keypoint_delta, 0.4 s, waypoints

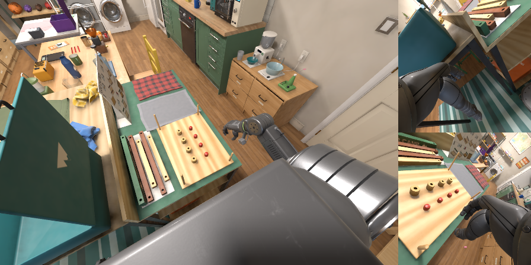R 150 583 378, 1 100 0, -66 0 75, 29, tips 13 18 105, 20 61 106, 5 60 105, -8 34 56, -18 32 50. L -326 714 -142, 0 100 0, 47 0 -88, 81, tips 13 10 103, 18 -89 104, 3 -90 105, -11 -90 102, -24 -88 86. Base. Camera 1595, 0 83 56, 100 0 0

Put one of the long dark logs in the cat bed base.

R406484499497500519501500483t500506500i500495500m500496499r500500499l500500499 L500500500 B500500500
